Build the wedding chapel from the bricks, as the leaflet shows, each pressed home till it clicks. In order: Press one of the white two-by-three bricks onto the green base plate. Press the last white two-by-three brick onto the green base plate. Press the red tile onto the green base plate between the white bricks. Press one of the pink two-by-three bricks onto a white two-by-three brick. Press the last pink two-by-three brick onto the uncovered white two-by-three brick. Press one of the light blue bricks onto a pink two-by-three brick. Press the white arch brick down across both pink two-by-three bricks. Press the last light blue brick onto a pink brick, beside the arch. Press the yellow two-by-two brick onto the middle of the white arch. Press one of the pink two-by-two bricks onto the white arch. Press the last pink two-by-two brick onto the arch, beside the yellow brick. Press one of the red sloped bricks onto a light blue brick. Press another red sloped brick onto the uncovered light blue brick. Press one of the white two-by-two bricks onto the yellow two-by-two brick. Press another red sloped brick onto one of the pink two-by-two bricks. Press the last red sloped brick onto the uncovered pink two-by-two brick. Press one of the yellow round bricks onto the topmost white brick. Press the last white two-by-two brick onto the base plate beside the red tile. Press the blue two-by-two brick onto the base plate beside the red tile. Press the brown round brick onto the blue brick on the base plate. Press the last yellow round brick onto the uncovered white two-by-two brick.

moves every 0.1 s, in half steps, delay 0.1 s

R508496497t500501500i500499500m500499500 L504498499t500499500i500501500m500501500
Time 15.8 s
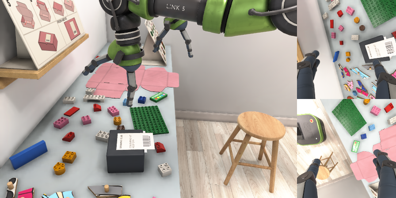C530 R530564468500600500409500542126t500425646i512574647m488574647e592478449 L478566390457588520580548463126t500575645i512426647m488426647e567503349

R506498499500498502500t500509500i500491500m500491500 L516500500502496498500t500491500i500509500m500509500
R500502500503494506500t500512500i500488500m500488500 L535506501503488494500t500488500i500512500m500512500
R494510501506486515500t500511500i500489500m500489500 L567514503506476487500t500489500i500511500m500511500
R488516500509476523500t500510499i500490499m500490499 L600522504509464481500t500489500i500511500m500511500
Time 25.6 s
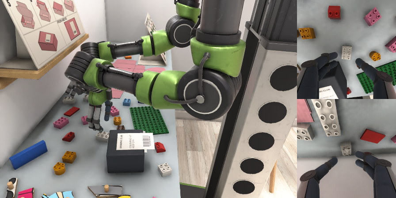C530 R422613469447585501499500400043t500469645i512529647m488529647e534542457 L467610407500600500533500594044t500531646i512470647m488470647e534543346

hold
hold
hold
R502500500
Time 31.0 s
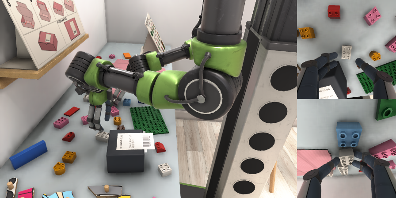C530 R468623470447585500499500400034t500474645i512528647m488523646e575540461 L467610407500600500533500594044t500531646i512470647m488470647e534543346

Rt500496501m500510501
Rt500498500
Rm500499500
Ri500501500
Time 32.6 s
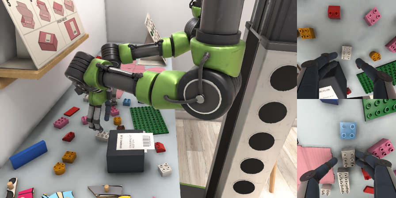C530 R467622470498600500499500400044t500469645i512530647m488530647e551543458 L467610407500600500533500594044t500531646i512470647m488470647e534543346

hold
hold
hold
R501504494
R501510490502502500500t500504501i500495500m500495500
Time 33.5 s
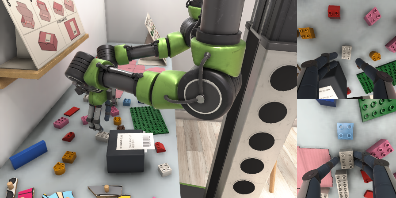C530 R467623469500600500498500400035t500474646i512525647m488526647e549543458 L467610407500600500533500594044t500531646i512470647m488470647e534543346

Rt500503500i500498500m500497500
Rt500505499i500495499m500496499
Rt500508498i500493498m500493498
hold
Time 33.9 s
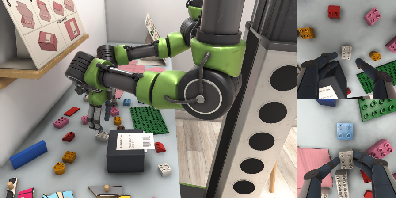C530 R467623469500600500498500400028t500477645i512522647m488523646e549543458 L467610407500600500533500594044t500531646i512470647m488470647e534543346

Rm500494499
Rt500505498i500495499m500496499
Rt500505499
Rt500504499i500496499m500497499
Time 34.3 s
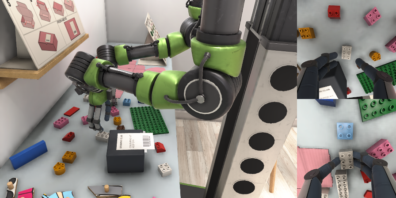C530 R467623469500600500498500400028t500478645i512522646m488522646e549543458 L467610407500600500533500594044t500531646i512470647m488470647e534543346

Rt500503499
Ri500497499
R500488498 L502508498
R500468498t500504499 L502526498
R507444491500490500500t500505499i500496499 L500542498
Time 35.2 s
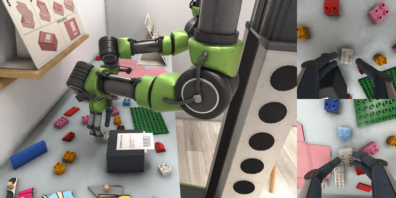C530 R470612465500600500514500401027t500478645i512522646m488522646e558543460 L467619407500600500533500594044t500531646i512470647m488470647e532543347

R563486419500412500500t500503499m500498500 L502524500
R565492417498408500500t500502500i500497500 Lt500494500i500505500m500505500
R566494415498408500500 Lt500499500i500501500m500501500
R566494415498408500500m500498500 Lt500494498i500504499m500504499
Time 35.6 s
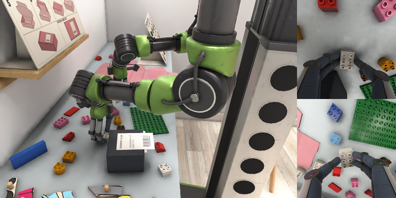C530 R479609452500600501559501419028t500477645i512523647m488523646e572540467 L467623407500600500533500594033t500525646i512475647m488475647e532543348

R566494415498408500500t500501499i500498499m500499500 Lt500498500i500503500m500503500
R566494415498406500500 Lt500495498i500503499m500503499
R566494415498406500500i500499499 Lt500492498i500506499m500506499
R564494415498408500500t500501500m500500499 Lt500490497i500507498m500507498
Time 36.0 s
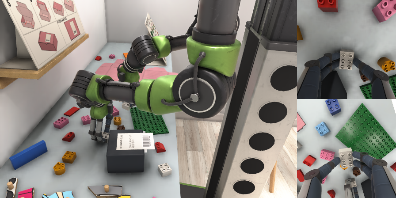C530 R490608438500600501591500459029t500477645i512522647m488523647e578537477 L467623407500600500533500594029t500523645i512477646m488477646e532543348

R561496419498412500500t500503499i500498499m500499499 Lt500492498i500506499m500506499
R554496428498424500500t500510497i500492498m500493498
R545496444498438500500t500519493i500485495m500486496 Lt500494499
R532502461498458500500t500527487i500477491m500478492 Lt500495499i500505499m500505499
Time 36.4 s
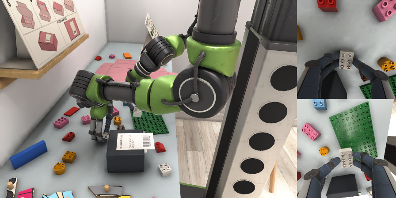C530 R499608426500600501600500505026t500478644i512522646m488522646e577535486 L467623407500600500533500594027t500521645i512477646m488477646e532543348

R518510477i500477491 Lt500496499i500504499m500504499
R507518489t500519492i500479492m500481493 Lt500497499i500503499m500503499
R503518494t500515494 Lt500498499i500502499m500502499
R502514498t500514495
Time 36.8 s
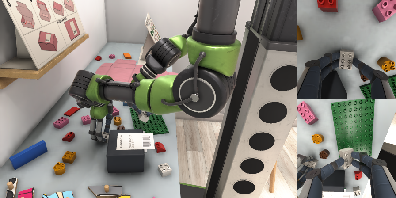C530 R502609422500600500598500518016t500487641i512520646m488519646e576535487 L467623407500600500533500594028t500522645i512477646m488477646e532543348

R502508498t500513495i500479491m500482492
R502506500t500512496i500481492m500483493 Lt500495499i500503499m500503499
Rt500511497i500482493m500485494 Lt500494498i500505499m500505499
Rt500510497i500483493 Lt500493498
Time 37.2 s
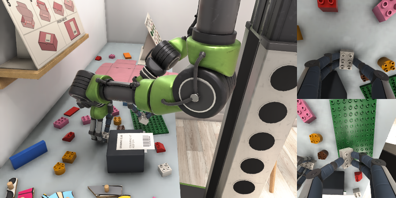C530 R502611422500600500598500518016t500485642i512519646m488518646e576535487 L467623407500600500533500594028t500522645i512477646m488477646e532543348

Rt500510497i500485494m500487495
Rt500510497i500487495m500489496 Lt500494499
Rt500509497i500488495m500490496
Rt500508498m500491496 Lt500495499
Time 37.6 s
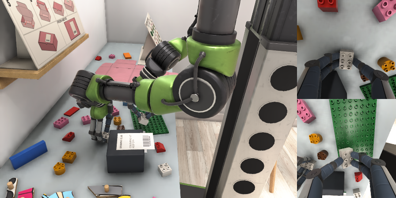C530 R502611422500600500598500518017t500484643i512518646m488518646e576535487 L467623407500600500533500594028t500522645i512477646m488477646e532543348

Rt500507498i500489496
Rt500506498i500490496m500492497 Lt500496499i500504499m500504499
Rm500493497 Lt500497499i500503499m500503499
Ri500491497
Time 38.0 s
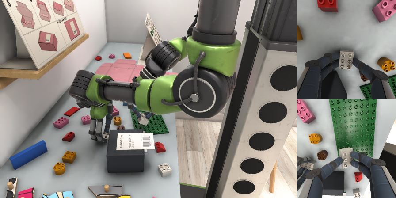C530 R502611422500600500598500518018t500483644i512518646m488517646e576535487 L467623407500600500533500594028t500522645i512477646m488477646e532543348

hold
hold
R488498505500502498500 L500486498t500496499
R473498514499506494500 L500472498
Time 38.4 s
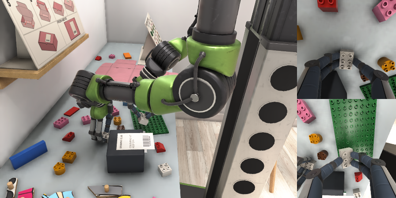C530 R502611423500600500598500518018t500483644i512518646m488517646e577535486 L467623407500600500534500594028t500522645i512477646m488477646e532543348

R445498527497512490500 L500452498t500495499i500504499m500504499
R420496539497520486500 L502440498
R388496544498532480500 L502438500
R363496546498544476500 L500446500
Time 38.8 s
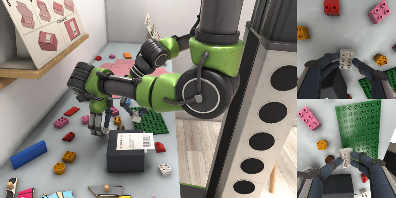C530 R491611428507600498599493508018t500483644i512518646m488517646e576538474 L467615407500600500533500594024t500520645i512479646m488479646e534543347

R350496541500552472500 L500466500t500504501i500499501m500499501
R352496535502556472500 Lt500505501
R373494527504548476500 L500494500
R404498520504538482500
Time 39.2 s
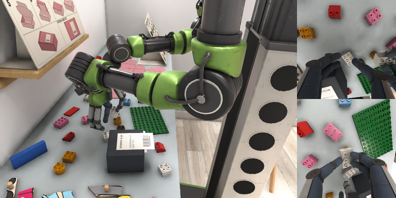C530 R468611433522597494595477480018t500483644i512518646m488517646e554543460 L466611407500600500533500594027t500523645i512478646m488478646e534543346

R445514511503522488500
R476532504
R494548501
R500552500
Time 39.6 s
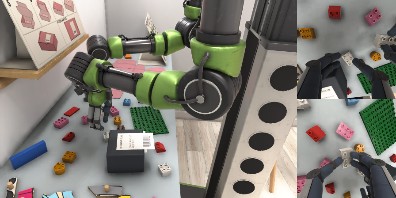C530 R461615435526596492592473471018t500483644i512518646m488517646e544543457 L467610407500600500533500594028t500523645i512478647m488478647e534543346

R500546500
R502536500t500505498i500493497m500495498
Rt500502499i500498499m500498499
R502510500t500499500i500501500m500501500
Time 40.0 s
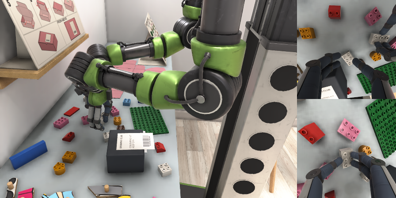C530 R460621435526596493592473471018t500482644i512518646m488517646e543543456 L466610407500600500533500594028t500523645i512478647m488478647e534543346

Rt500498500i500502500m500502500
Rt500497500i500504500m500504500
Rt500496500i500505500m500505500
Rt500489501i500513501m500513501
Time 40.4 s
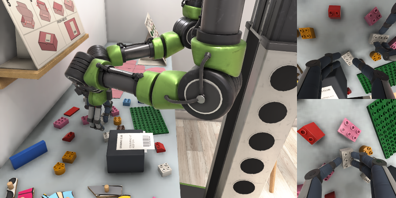C530 R460621435526596493592473471024t500479644i512521645m488520645e543543456 L467610407500600500533500594028t500523645i512478647m488478647e534543346

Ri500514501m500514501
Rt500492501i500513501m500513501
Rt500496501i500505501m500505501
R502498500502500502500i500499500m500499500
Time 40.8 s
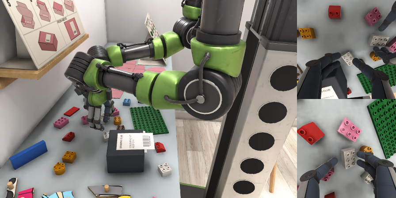C530 R460622435526596493592473471048t500469645i512535647m488534647e543543456 L466610407500600500533500594028t500523645i512478647m488478647e534543346

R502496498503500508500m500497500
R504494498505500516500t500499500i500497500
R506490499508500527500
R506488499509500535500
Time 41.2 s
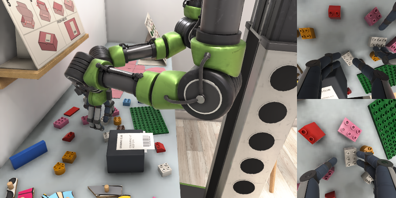C530 R460621435519598495593480470047t500468645i512532647m488531647e547543457 L466610407500600500533500594028t500523645i512478647m488478647e534543346

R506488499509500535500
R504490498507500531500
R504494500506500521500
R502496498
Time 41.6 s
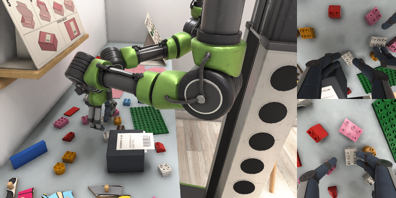C530 R461620435502600500595498470046t500468645i512531647m488531647e554543460 L467610407500600500533500594028t500523645i512478647m488478647e534543346

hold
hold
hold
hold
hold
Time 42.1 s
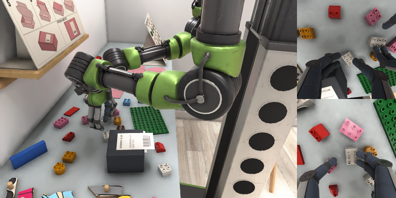C530 R461619435500600500595500470046t500468645i512531647m488531647e555543460 L466610407500600500533500594028t500523645i512478647m488478647e534543346

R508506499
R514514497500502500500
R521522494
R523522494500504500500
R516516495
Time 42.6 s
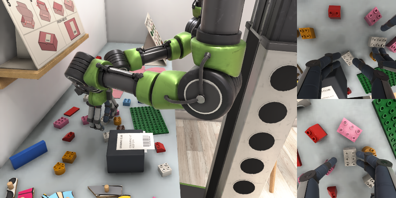C530 R463622434500600500595500469046t500468645i512531647m488531647e556543461 L467610407500600500533500594028t500523645i512478647m488478647e534543346

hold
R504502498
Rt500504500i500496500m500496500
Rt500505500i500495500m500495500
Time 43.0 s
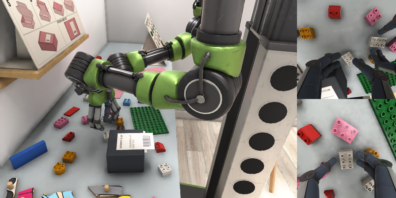C530 R464623434500600500595500468045t500468645i512530647m488531647e556543461 L466610407500600500533500594028t500523645i512478647m488478647e534543346

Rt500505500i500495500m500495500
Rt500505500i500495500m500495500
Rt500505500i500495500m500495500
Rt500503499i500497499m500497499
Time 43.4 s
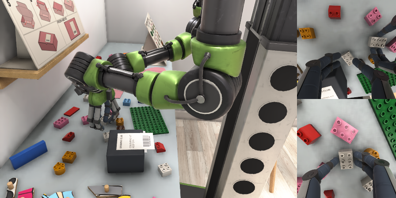C530 R464623434500600500595500468033t500475645i512524647m488525647e556543461 L467610407500600500533500594028t500523645i512478647m488478647e534543346

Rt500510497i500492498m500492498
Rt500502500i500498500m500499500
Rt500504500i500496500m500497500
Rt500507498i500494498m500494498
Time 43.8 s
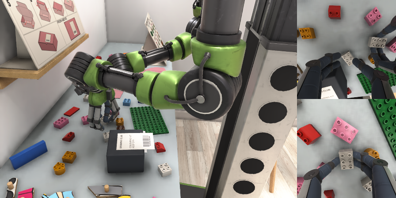C530 R464623434500600500595500468029t500477645i512523647m488523646e556543461 L466610407500600500533500594028t500523645i512478647m488478647e534543346

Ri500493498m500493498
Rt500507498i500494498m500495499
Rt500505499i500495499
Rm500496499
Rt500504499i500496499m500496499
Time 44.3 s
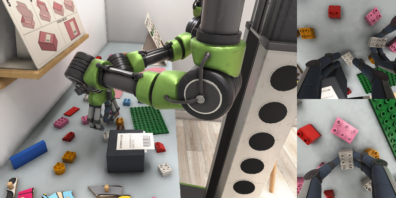C530 R464623434500600500595500468028t500477645i512522646m488522646e556543461 L466610407500600500533500594028t500523645i512478647m488478647e534543346

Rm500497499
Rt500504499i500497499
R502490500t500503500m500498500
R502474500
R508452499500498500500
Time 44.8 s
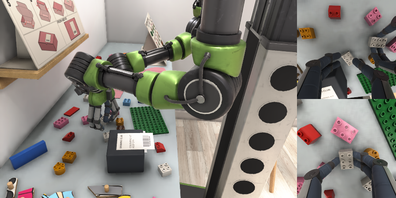C530 R464622434500600500595500468029t500477646i512522646m488523647e557543461 L466610407500600500533500594028t500523645i512478647m488478647e534543346

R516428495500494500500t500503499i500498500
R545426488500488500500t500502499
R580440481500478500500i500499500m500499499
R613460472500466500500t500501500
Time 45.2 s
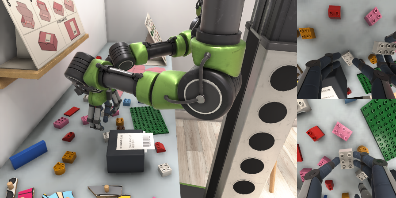C530 R469612432500600500596500473029t500477645i512523647m488523647e563542465 L466610407500600500533500594028t500523645i512478647m488478647e534543346

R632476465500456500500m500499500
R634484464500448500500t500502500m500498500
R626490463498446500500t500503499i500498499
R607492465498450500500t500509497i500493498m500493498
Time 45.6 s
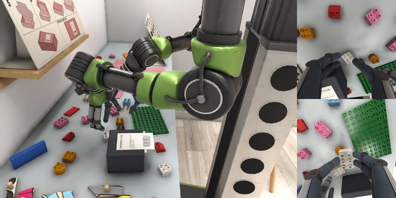C530 R490608427499600501600501499029t500476646i512522647m488523647e575538478 L467610407500600500533500594028t500523645i512478647m488478647e534543346

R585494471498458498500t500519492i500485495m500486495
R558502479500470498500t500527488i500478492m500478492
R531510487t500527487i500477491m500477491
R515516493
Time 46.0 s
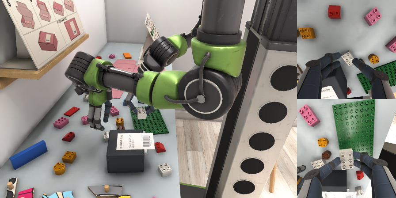C530 R501608423500600501598500518025t500479644i512522646m488522646e577535487 L467610407500600500533500594028t500523645i512478647m488478647e534543346

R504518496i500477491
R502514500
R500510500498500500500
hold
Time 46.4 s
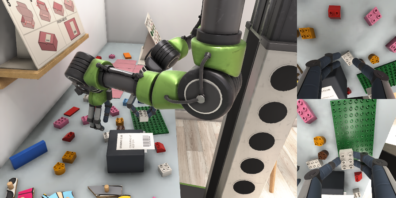C530 R502611423500600500598500519025t500480644i512522646m488522646e577535486 L467610407500600500533500594028t500523645i512478647m488478647e534543346

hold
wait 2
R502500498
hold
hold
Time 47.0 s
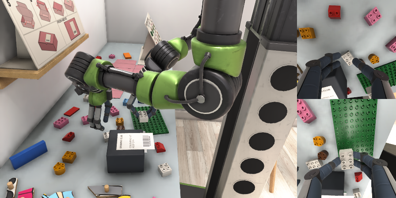C530 R502611423500600500598500519025t500480644i512522646m488522646e577535486 L467610407500600500533500594028t500523645i512478647m488478647e534543346

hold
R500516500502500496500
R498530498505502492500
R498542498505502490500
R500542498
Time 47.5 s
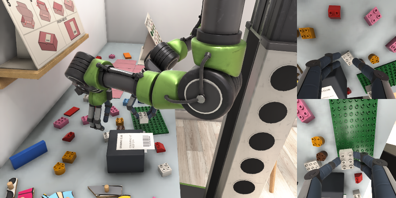C530 R501614422502600501598497519025t500480644i512522646m488522646e575536484 L467610407500600500533500594028t500523645i512478647m488478647e534543346

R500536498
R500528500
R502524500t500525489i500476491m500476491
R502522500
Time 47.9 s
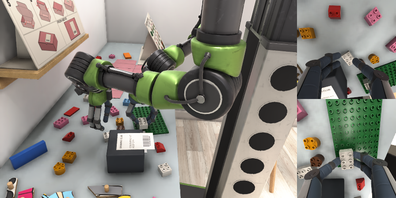C530 R501620422505600502598495518025t500480644i512522646m488522646e574537482 L467610407500600500533500594028t500523645i512478647m488478647e534543346

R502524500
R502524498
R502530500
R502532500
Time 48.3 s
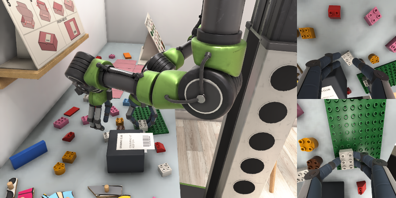C530 R501622422505600502598495518025t500480644i512522646m488522646e573537482 L467610407500600500533500594028t500523645i512478647m488478647e534543346

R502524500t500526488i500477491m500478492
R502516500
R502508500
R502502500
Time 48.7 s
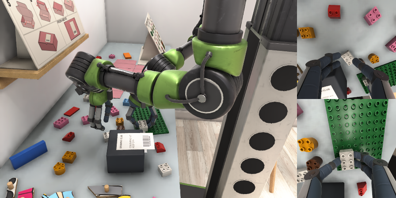C530 R501623422504600502598495518025t500481643i512522646m488523646e573537482 L467610407500600500534500594028t500523645i512478647m488478647e534543346

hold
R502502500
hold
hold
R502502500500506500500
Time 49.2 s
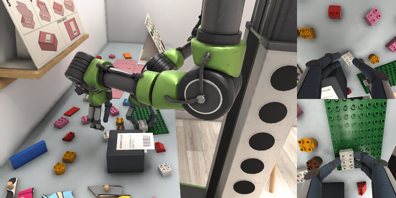C530 R501622422505600502598495518025t500480643i512522646m488522646e573537482 L467610407500600500533500594028t500523645i512478647m488478647e534543346

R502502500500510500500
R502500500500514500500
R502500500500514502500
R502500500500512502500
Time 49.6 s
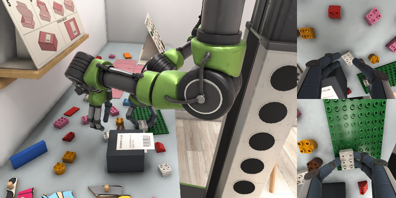C530 R501622422505600501599495512025t500480643i512522646m488523646e573537482 L467610407500600500533500594028t500523645i512478647m488478647e534543346

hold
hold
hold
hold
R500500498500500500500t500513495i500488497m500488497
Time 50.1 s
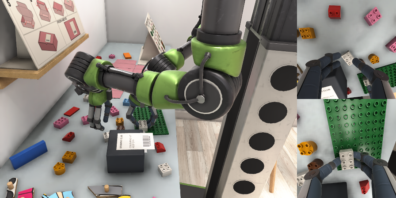C530 R501622423505600501599495509025t500480643i512522646m488523646e573537482 L467610407500600500533500594028t500523645i512478647m488478647e534543346

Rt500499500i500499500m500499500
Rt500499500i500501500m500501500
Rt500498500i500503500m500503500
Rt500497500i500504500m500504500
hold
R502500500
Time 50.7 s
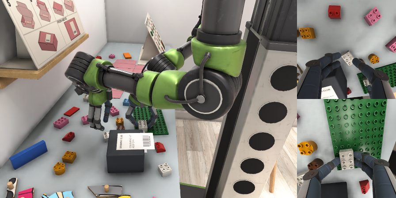C530 R501622422505600501599495509033t500476644i512526646m488526646e573537482 L467610407500600500533500594028t500523645i512478647m488478647e534543346

Rt500497501i500502500
R502490500i500501500 L504498500500506500500t500509500i500491500m500491500
R502472500500500504500 L506496501500516500500t500514500i500486500m500486500
R495452508499500506500 L510494501500532500500
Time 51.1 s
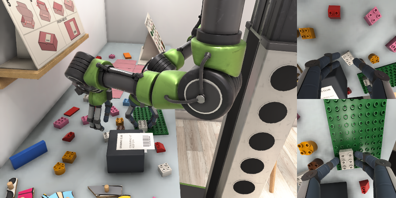C530 R501621422504600501599496509037t500473645i512528647m488528646e573537482 L467610407500600500536500593041t500530645i512472647m488472647e534543347

R482438523499500508500t500498501 L514492501500550500500
R473444534499502508500 L518490502500566500500
R469462537 L520488502500578500500
R475482530 L520488502500582500500
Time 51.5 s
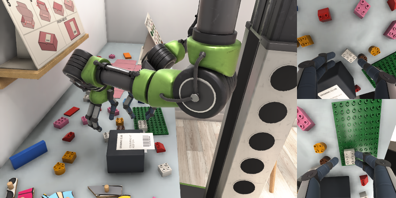C530 R498612427500600500600500509039t500472645i512528647m488528646e578535483 L469609407500600500564500577055t500537645i512464647m488464647e531543348

R484494519 L520488502500582500500
L518488502500572498500
L516490501500558498500
L510498501500540498500
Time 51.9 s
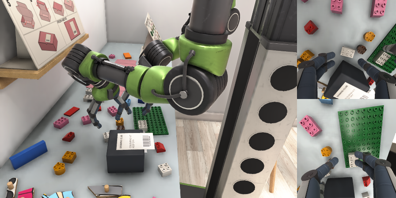C530 R496612429500600500600500509039t500471646i512528647m488528646e580535481 L472607408500600500589500545055t500537645i512464647m488464647e527543351

L506508501
L504516498
L502516498
L502514498
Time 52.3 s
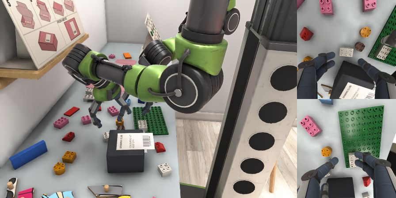C530 R496612429500600500600500508039t500471646i512528647m488528646e580535481 L473609408500600500593499536055t500537645i512464647m488464647e526543351

L500508500
L500506500
hold
hold
